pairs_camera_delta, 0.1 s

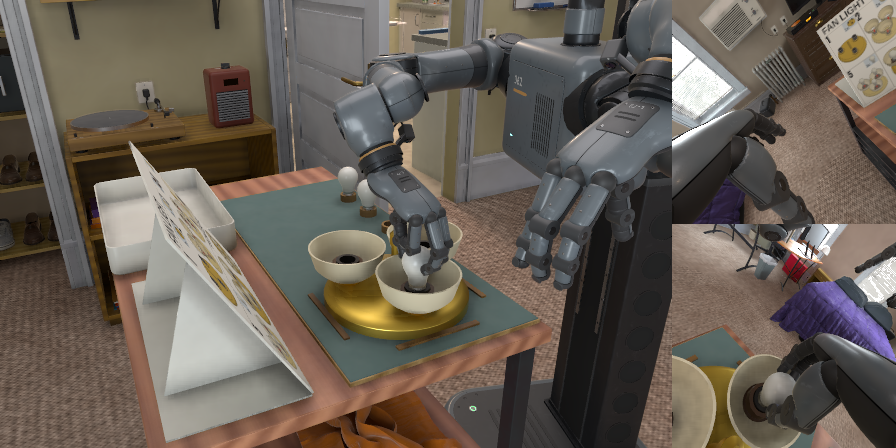R 120 47 840, 3 91 41, 61 31 -73, 40, tips 17 19 123, 26 76 124, 6 75 124, -13 40 64. L 226 18 528, 4 91 42, 88 -23 42, 96, tips 17 13 122, 29 -106 123, 6 -107 125, -18 -107 121. Camera 518, -3 -91 -41

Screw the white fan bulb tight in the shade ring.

R: position x=+0 y=+0 z=+0 rotation rx=+0.3 ry=+20.1 rz=+9.0 grip=-15 thumb thumb_x=+1 thumb_y=+16 thumb_z=-3 index index_x=-1 index_y=-11 index_z=-2 middle middle_x=+0 middle_y=-10 middle_z=-2 ring ring_x=+0 ring_y=+0 ring_z=-3 | L: position x=+0 y=+0 z=+0
